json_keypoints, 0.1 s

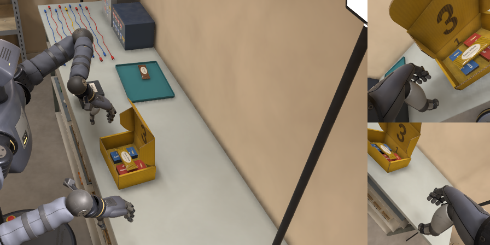R 456 -402 163, 7 5 -100, 84 54 9, 64, tips 15 7 124, 21 86 125, 4 86 125, -12 87 122, -27 85 110. L 405 135 126, -9 7 -99, -95 -29 6, 56, tips 15 -11 125, 21 -82 126, 4 -82 125, -12 -83 122, -28 -85 109. Base. Camera 460 -1221 1260, 17 75 -64, 99 -13 10
{"right": {"points": [447.6, -408.2, 282.8, 420.8, -424.7, 159.6, 491.3, -379.7, 166.9], "thumb": [14.7, 7.1, 123.9], "index": [21.0, 86.4, 124.9], "middle": [3.9, 85.8, 124.9], "ring": [-12.4, 86.9, 122.1], "little": [-26.7, 84.6, 110.5]}, "left": {"points": [415.2, 126.0, 245.5, 368.4, 123.7, 128.8, 440.7, 145.8, 123.9], "thumb": [14.7, -11.5, 124.7], "index": [21.1, -81.9, 125.6], "middle": [4.3, -82.5, 125.5], "ring": [-12.5, -82.8, 121.6], "little": [-28.0, -85.0, 109.2]}, "base": [0.0, 0.0, 0.000]}

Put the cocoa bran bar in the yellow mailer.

{"right": {"points": [447.2, -408.1, 282.7, 420.4, -424.8, 159.5, 490.9, -379.9, 166.7], "index": [21.0, 86.6, 124.9], "middle": [3.9, 85.9, 124.9], "ring": [-12.3, 87.1, 122.1], "little": [-27.1, 86.5, 109.4]}, "left": {"points": [422.3, 179.5, 243.0, 376.3, 179.7, 125.8, 449.1, 201.0, 121.9], "thumb": [14.9, -10.9, 124.6], "index": [21.1, -82.1, 125.6], "middle": [4.3, -82.7, 125.5], "ring": [-12.4, -83.0, 121.6], "little": [-27.9, -85.0, 109.2]}}
